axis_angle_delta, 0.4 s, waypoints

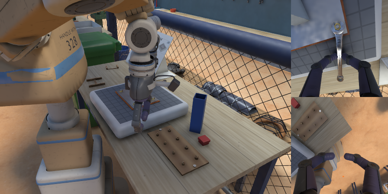R 290 -308 257, 0 0 -100, -38 -93 0, 21, tips 0 -19 130, 0 19 131. L 413 275 89, 1 -1 -100, -14 99 -1, 7, tips 0 13 145, 0 -11 146. Base. Camera 235 -757 599, 12 86 -50, 99 -14 -1

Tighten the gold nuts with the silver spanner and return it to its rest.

right position: 0.0 0.0 0.0; gripper: 2.1; thumb: 0.0 0.0 0.0; index: 0.0 0.0 0.0
left position: 0.1 -1.0 0.1; rotation: 0.01 0.01 -1.00 8.4; gripper: 0.0; thumb: 0.0 -1.6 -0.8; index: 0.0 2.3 -1.2
base: 0.0 0.0 0.0
